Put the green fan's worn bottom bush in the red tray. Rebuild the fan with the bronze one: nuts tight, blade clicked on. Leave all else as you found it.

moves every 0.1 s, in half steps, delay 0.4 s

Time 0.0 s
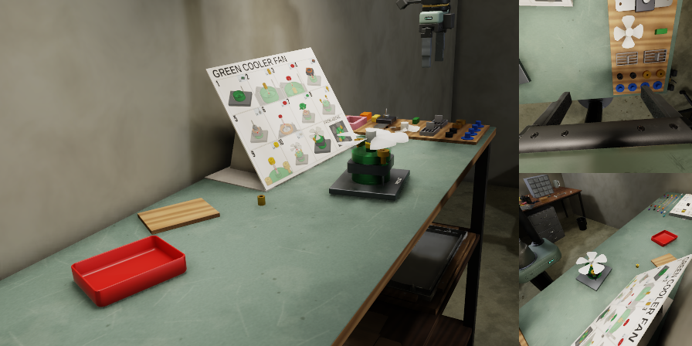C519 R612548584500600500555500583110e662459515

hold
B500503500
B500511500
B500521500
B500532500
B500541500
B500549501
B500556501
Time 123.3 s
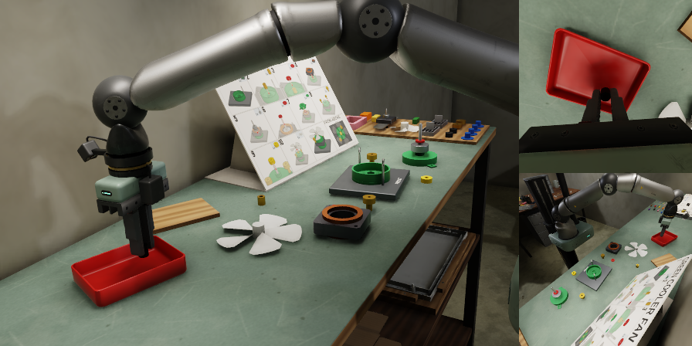C519 R450591429499600500544500590014e538512431

hold
R500500500
hold
R500500500500500500513
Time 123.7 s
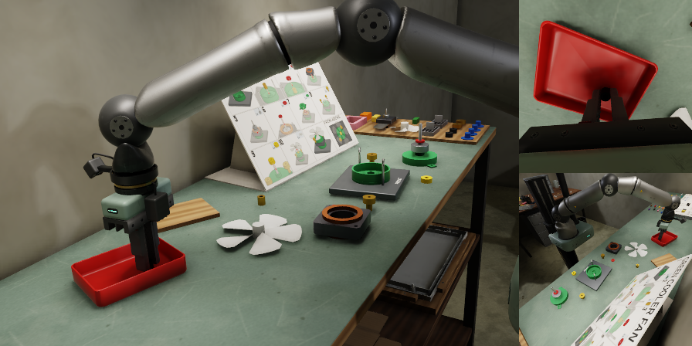C519 R450598429500600500544500590014e537513431

hold
hold
hold
R500498500
R500484500
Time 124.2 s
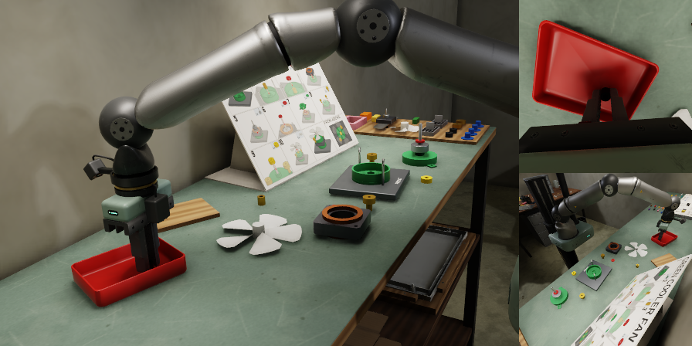C519 R450598429500600500544500590027e537513431

R502468501
R505462506
R512464517
R527472538e521464528
R540480557
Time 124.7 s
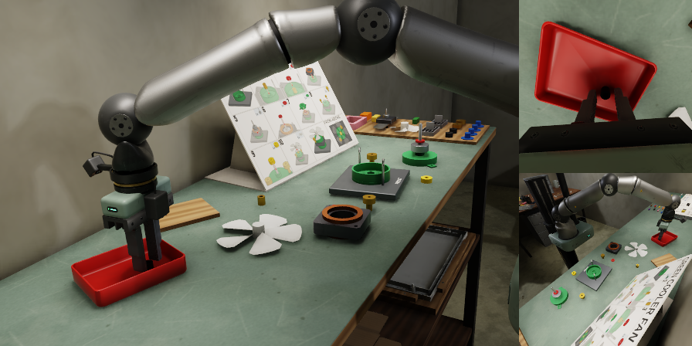C519 R450596429499600500544500590027e537513431

R550486573
R554490578
R556496582
R559500582
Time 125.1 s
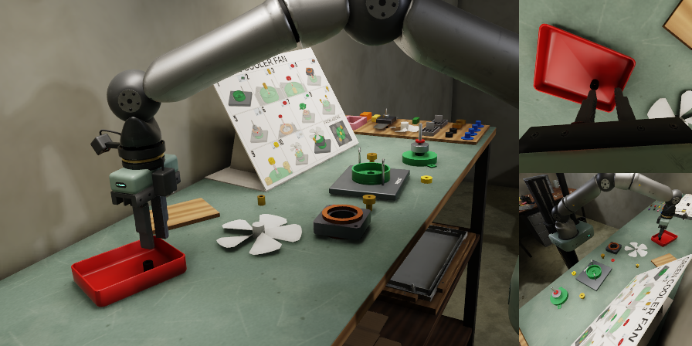C519 R454589435499600500544500590027e541506434

R559502582
R557504580
R557506580
R557506580
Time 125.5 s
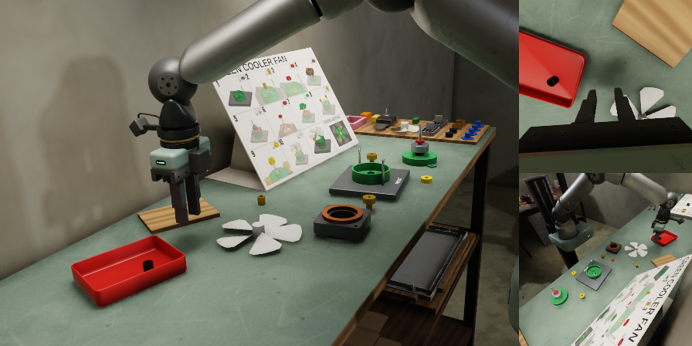C519 R466588452499600500544500590027e549496443

R556508582
R556508582
R554508575
R548508569
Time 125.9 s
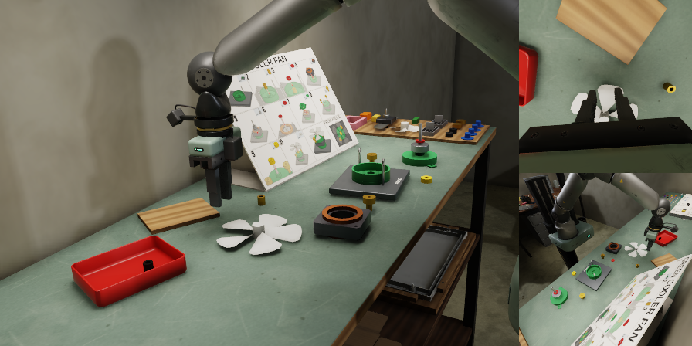C519 R479588470499600500544500590027e558490451

R538506553
R527504538
R513502520
hold
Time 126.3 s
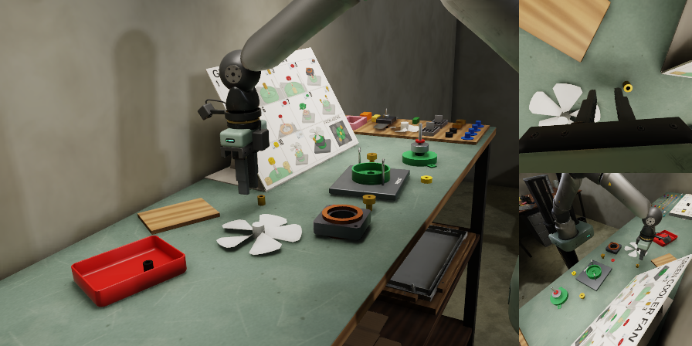C519 R491590487499600500544500590027e564487459

hold
R500518497
R500534497
R498538499
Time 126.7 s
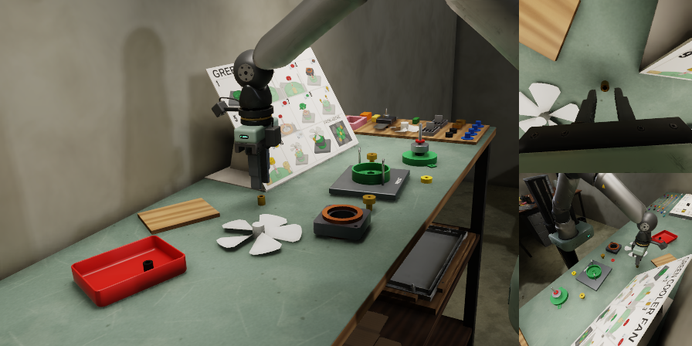C519 R496591494499600500544500590027e568486463

R500532500
R500520500
hold
hold
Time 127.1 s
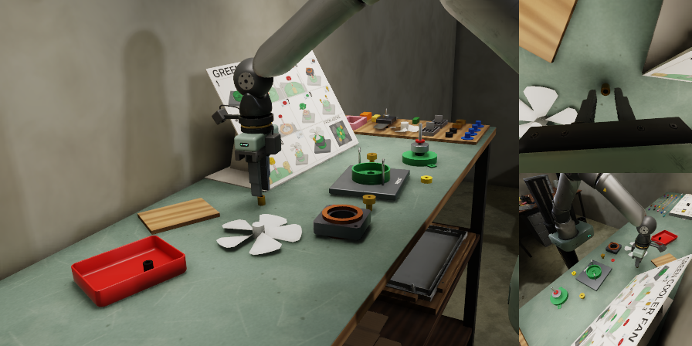C519 R496596494500600500544500590027e566488463

hold
R500500500500500500472
hold
hold
hold
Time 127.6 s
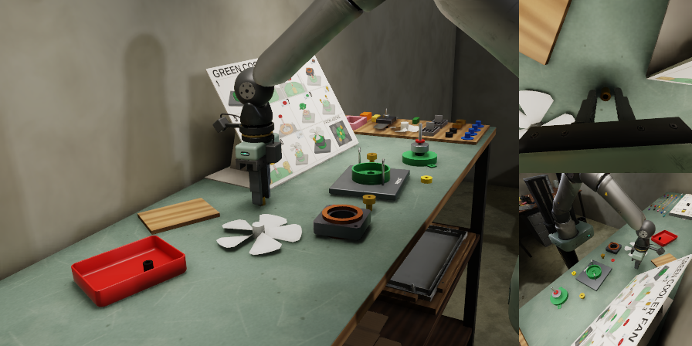C519 R496599494500600500544500590027e565490464

R500498500
R504488501500500497500
R515476504496500495500
R537468510496500492500
R562464517496500489500
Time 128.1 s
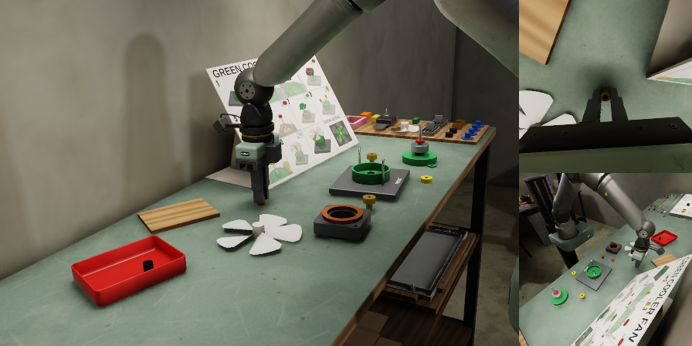C519 R496599494500600500544500590014e565490464

R585466524496500489500
R596470529494500491500e557464510
R600474530494500491500
R602478531494500491500
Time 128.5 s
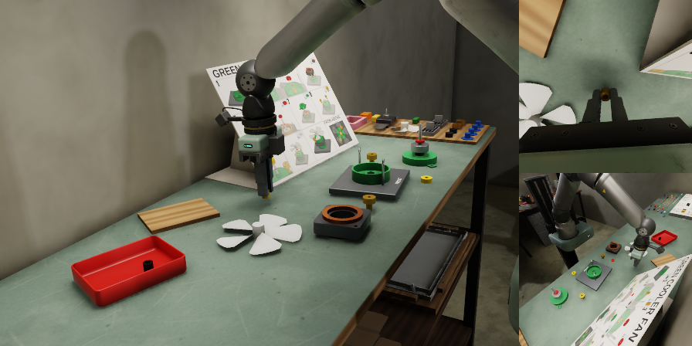C519 R500595495503600498544500590014e567487464

R603484530496500492500
R603488530497500490500
R601492529496500489500
R597498528494500488500
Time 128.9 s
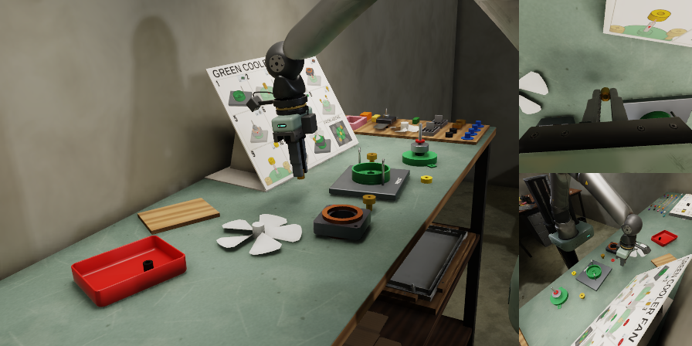C519 R520588501510599495544500590014e579480466

R578508523496500489500
R555516516496500489500
R530524507
R512526504498500496500
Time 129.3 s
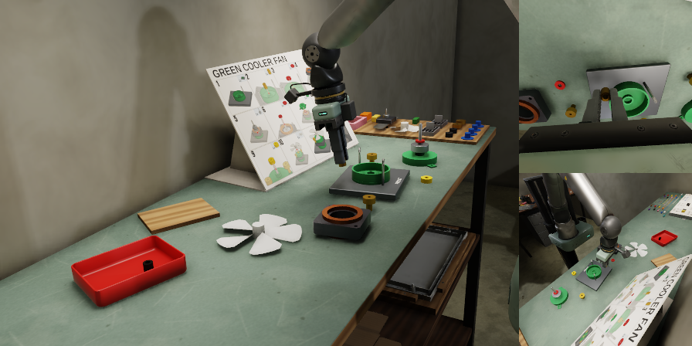C519 R543585508517598492544500590014e589474465

R502518501
hold
hold
hold
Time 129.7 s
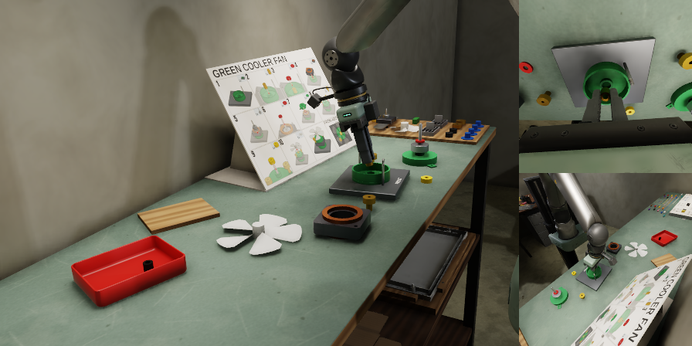C519 R556588511523597489544500590014e592475468

hold
R501502498
R501506498
R500506500
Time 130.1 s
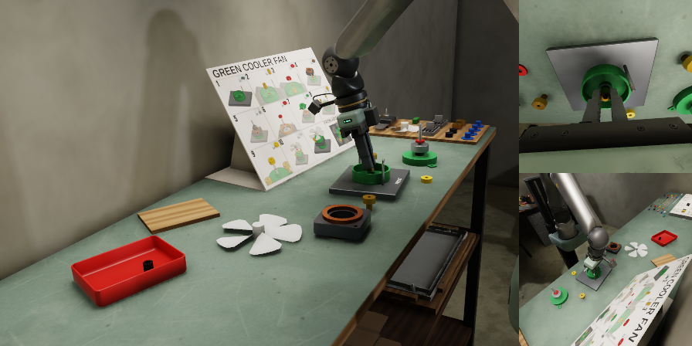C519 R556591511524596488544500590014e590476469

R499506502
R499506502502500504500
R500504500502500507500
R500502500508500513500
R501504498512500521500
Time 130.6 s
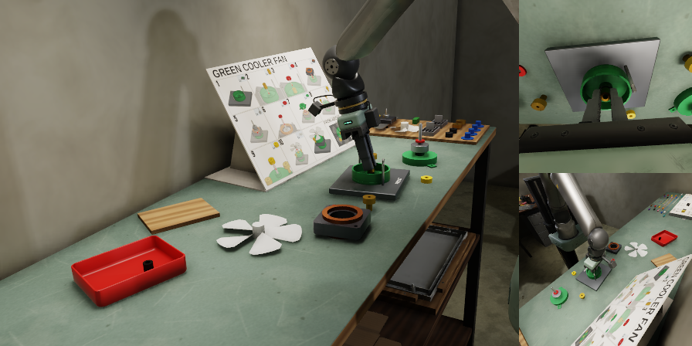C519 R556592511524596488544500590014e590476470

R501502498512500524500
R501504498510500523500
R501504498507500518500
R500504500506500512500
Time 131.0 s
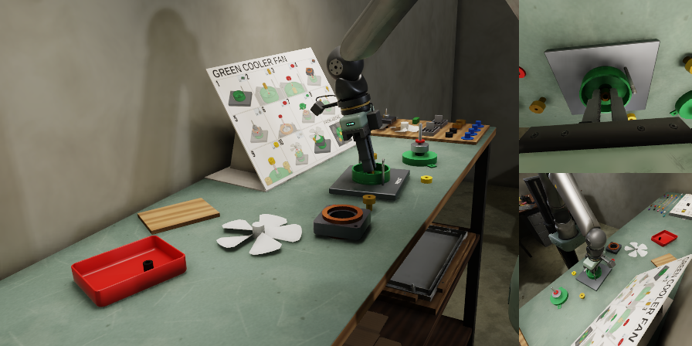C519 R556593511519598491544500590014e592475469

R500504500
hold
hold
R500500500500500500514
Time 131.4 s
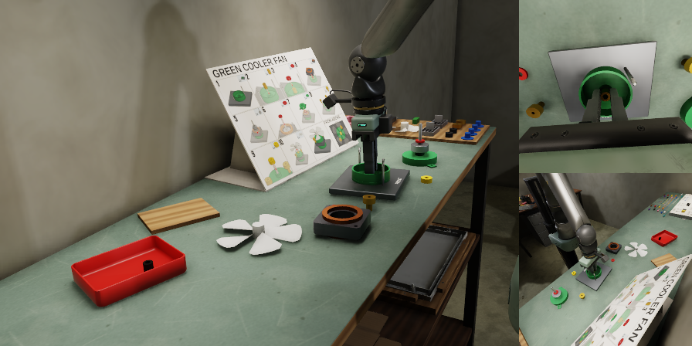C519 R556593511502600499544500590014e598471465

hold
hold
hold
R500492500
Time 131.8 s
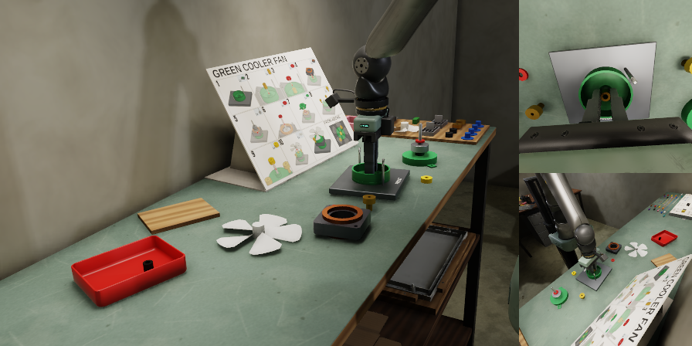C519 R556594511500600500544500590014e599470465

R500476500
R495466494
R486468482
R471478466
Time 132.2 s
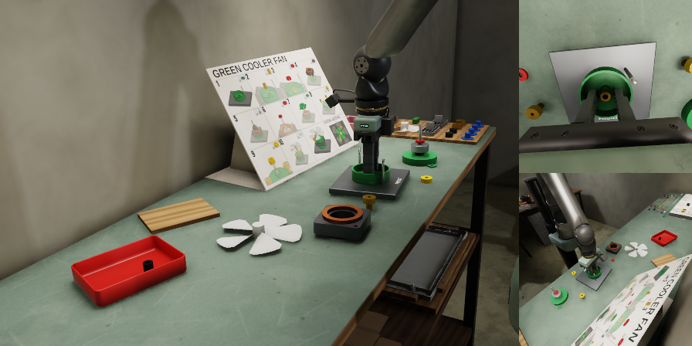C519 R556594511500600500544500590028e599470465

R455492446
R444504435
R438514429
R440522430
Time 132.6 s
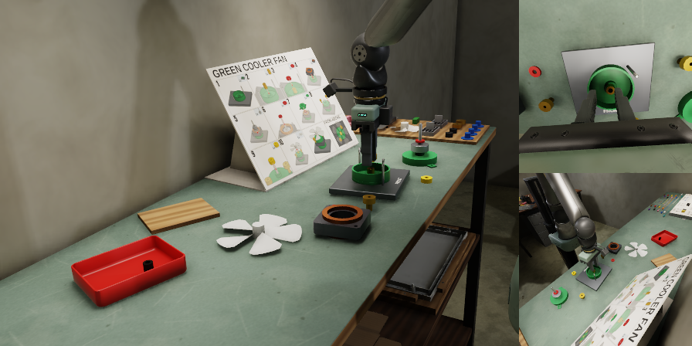C519 R554587508500600500544500590028e601468461

R444526435
R454524445
R466518459
R478510476
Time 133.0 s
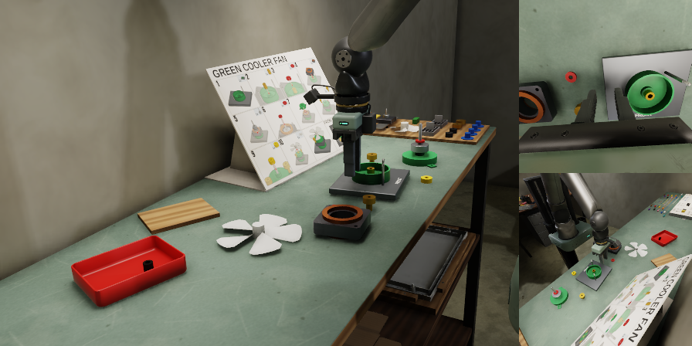C519 R542589494500600500544500590028e596467456

hold
R500500497
hold
R500500500
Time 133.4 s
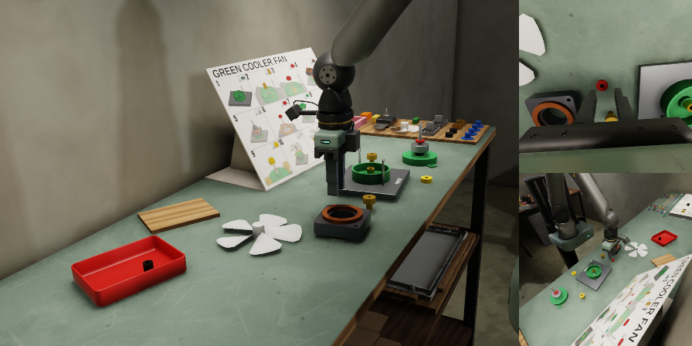C519 R533593483500600500544500590028e589469454

R500510500500500500506
R500526500
R500536500
R500534500
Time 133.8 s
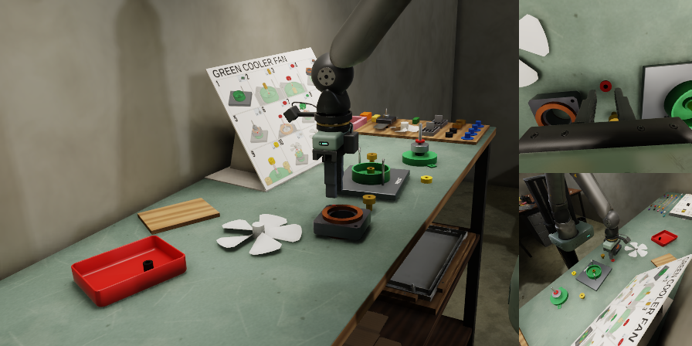C519 R532593482500600500544500590028e588469454

R502524501
hold
R500502500
hold
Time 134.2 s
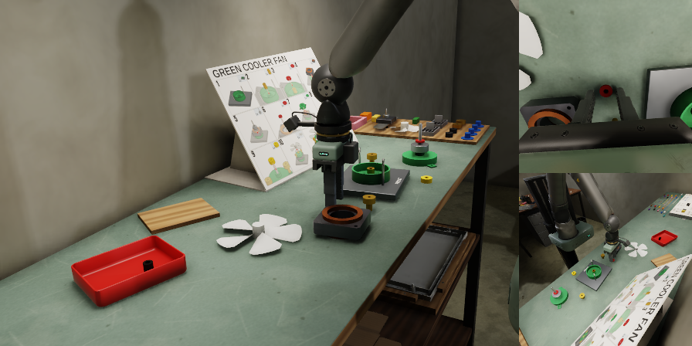C519 R532599482500600500544500590034e585471456

hold
R500500500500500500466
hold
hold
hold
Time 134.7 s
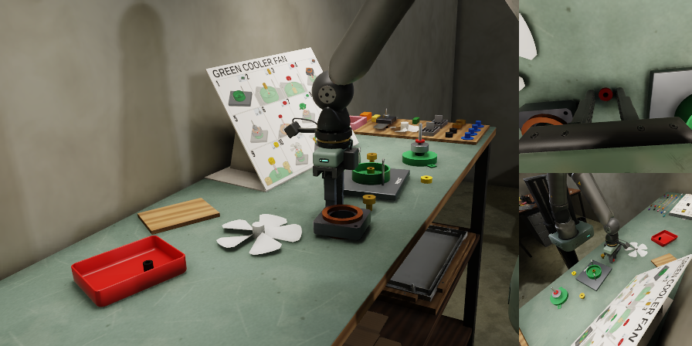C519 R532601483500600500544500590034e584473457

R500494500
R502482501
R508468509
R519454522
R533452540
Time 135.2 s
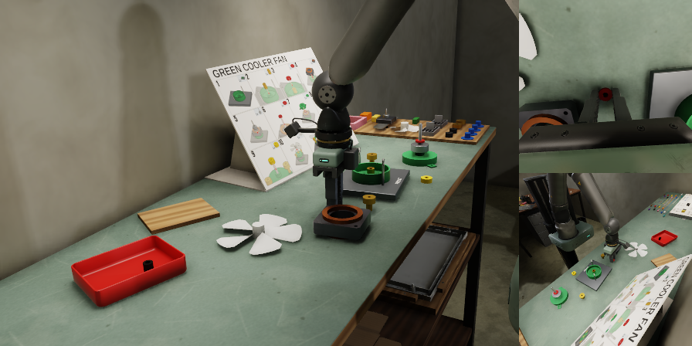C519 R532601483500600500544500590020e584473457

R547458558
R558470569
R563480572
R560492570
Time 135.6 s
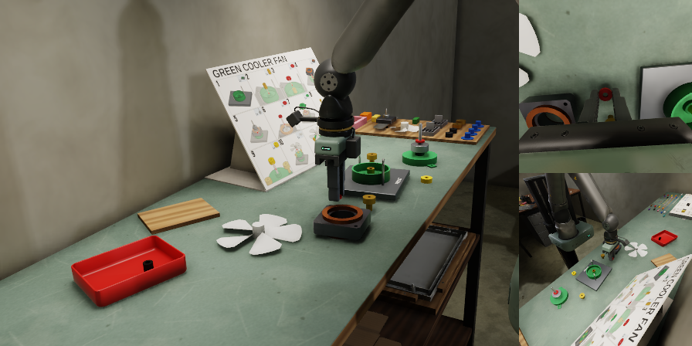C519 R534595485500600500544500590020e588470455

R554500565e526504529
R543506552e520508527
R529512534
R515512516
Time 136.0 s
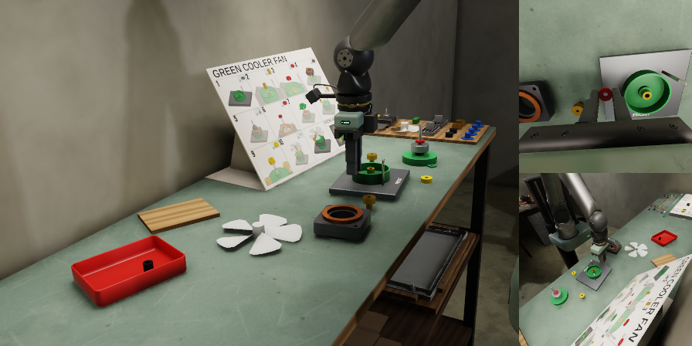C519 R546588499500600500544500590020e597467457

R507506508
hold
hold
hold
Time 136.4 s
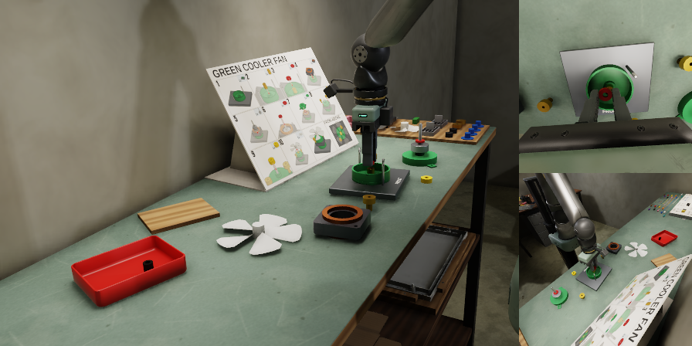C519 R556589510500600500544500590020e601468462

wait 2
R500504500
R500508500
R500510500
R500508500
R500506500
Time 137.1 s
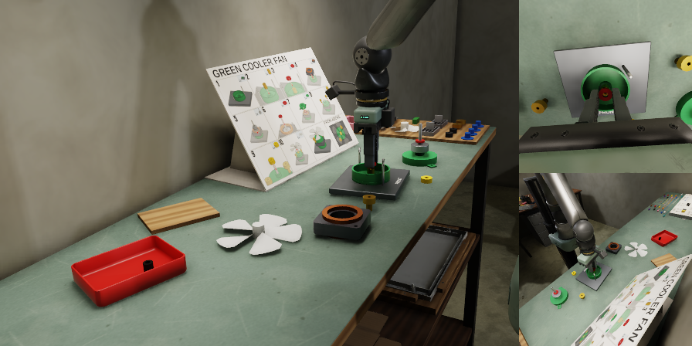C519 R556590511500600500544500590020e601469463

hold
hold
hold
R500502500500500500513
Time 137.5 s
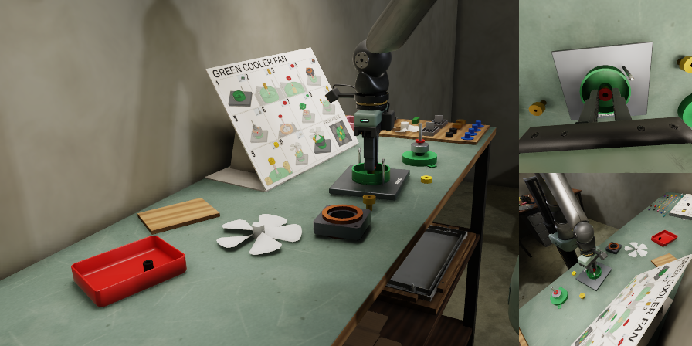C519 R556591511500600500544500590020e601469464

hold
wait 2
R501498498
R500486497
R494474491
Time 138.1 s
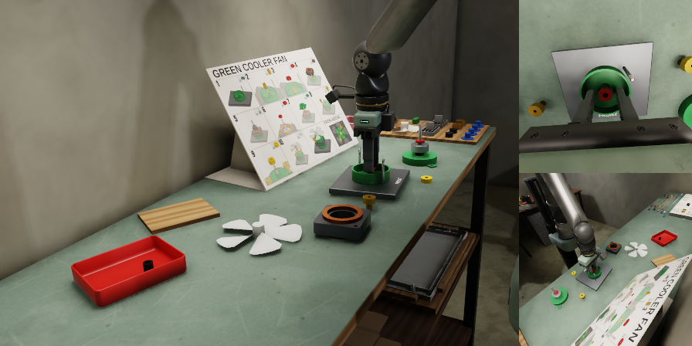C519 R556592511500600500544500590033e600469464

R486472469
R475476446
R465484424
R457490410
R457494405
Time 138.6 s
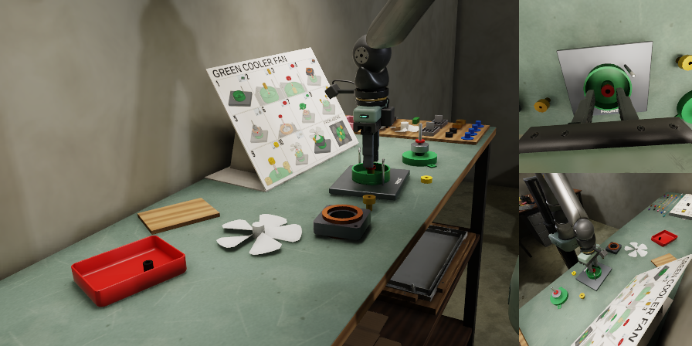C519 R556588510500600501544500590033e601468462

R456498402
R456502402
R455504404
R458504409
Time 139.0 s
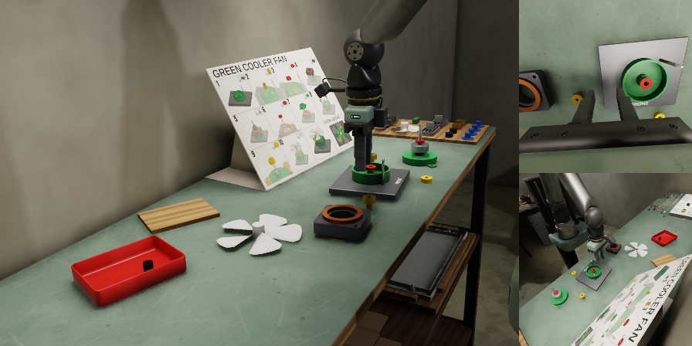C519 R548585492500600501544499590033e601465453

R461504416
R470504433
R479504454
R490502477
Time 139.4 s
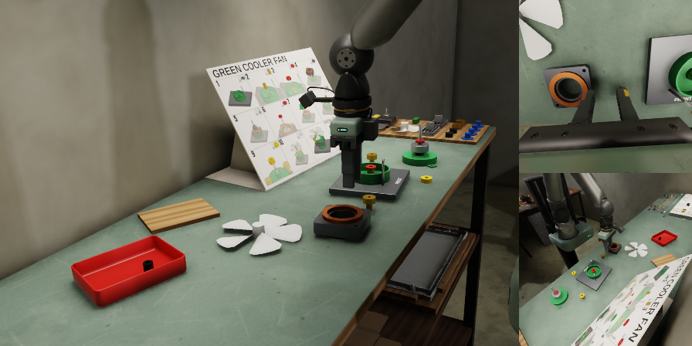C519 R538585471500600501544499590033e598463445

R496502492
hold
hold
R499510502498500499540
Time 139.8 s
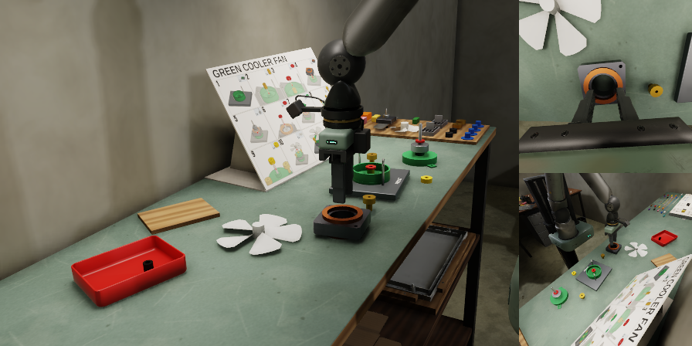C519 R532586458500600501544499590033e594463441

R499518502500500500540
R499524502500500500540
R501524498500500500526
R502524501
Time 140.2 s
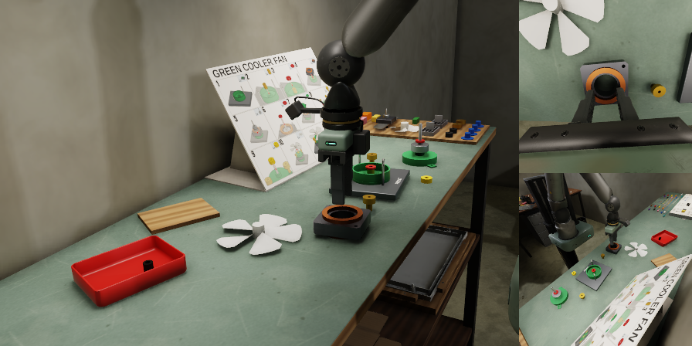C519 R532586457500600500544500590033e594463441

R502522501
R500522500
R500522500
R500522500
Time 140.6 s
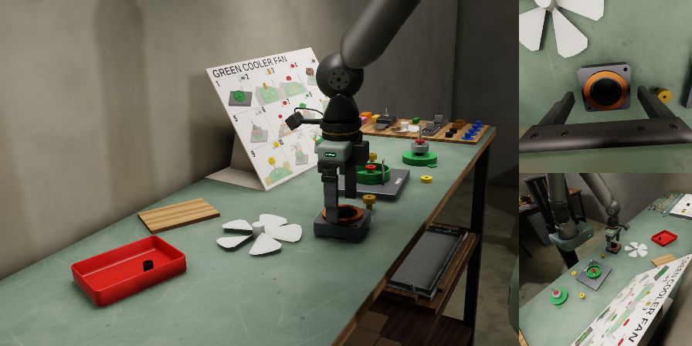C519 R532592457500600500544500590099e591465443

R500520500
R500512500
hold
hold
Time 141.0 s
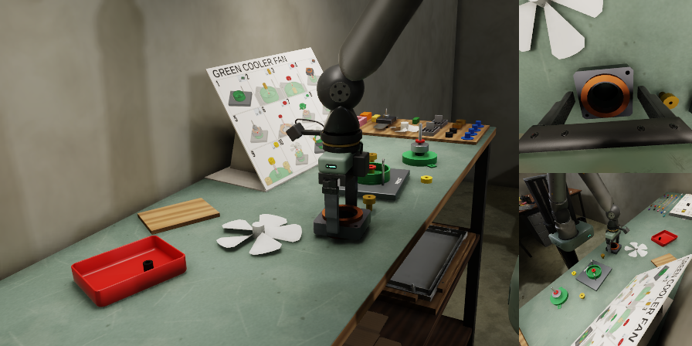C519 R532597457500600500545500590099e587467445

R500500500500500500460
R500500500500500500460
R500500500500500500460
R500500500500500500490
R500498500500500500490
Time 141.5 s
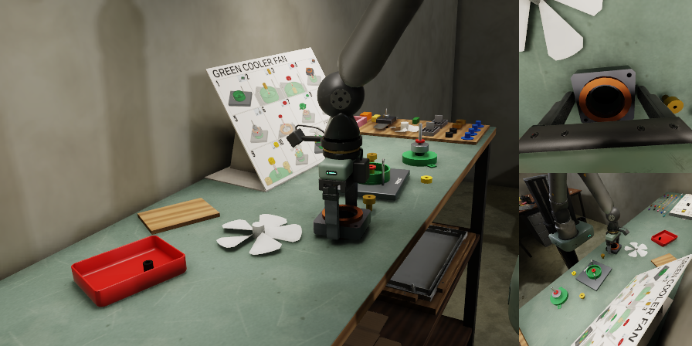C519 R532599457500600500544500590099e585468446

R500488500500500500490
R502472504
R508450519
R515430536
R525428556
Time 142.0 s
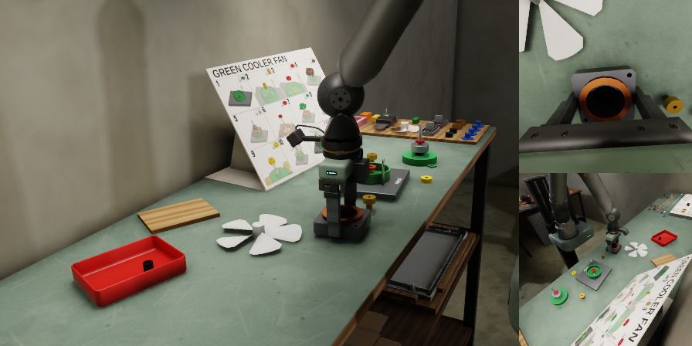C519 R532599457500600500544500590083e585468446

R533438572
R538452583
R538460586
R538468589
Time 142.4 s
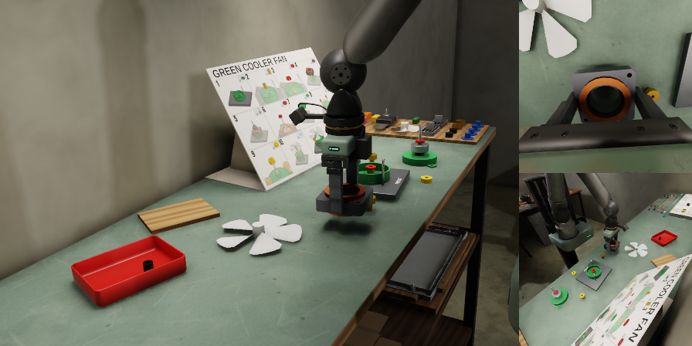C519 R534588463500600500544500590083e593465444

R540474590
R542480591500500500500
R542486591
R539494584
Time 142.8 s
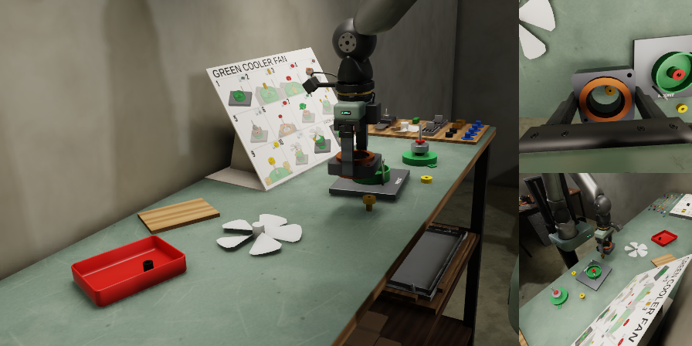C519 R543578481500600500544500590083e601462444

R533502572e506512539
R523508550
R514512528
R504506511
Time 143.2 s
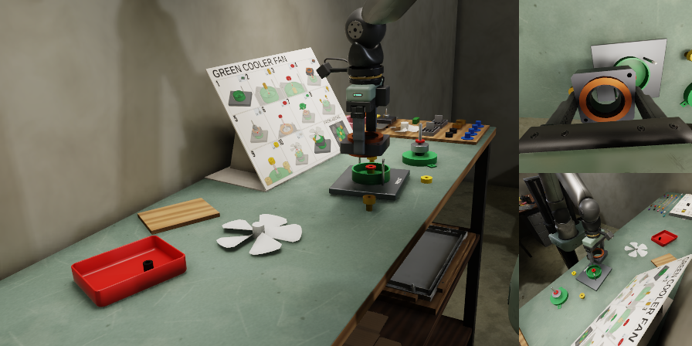C519 R552576501500600500544500590083e604463450

hold
R500494500
hold
hold
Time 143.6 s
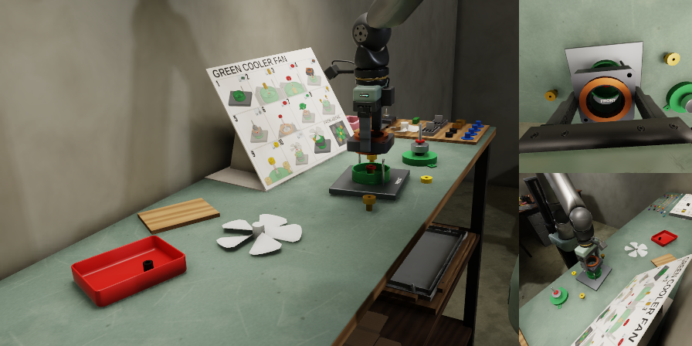C519 R556579511500600500544500590083e604465457

R501496498
R501498498
R500502500
R500504500
R500504500
R500504500
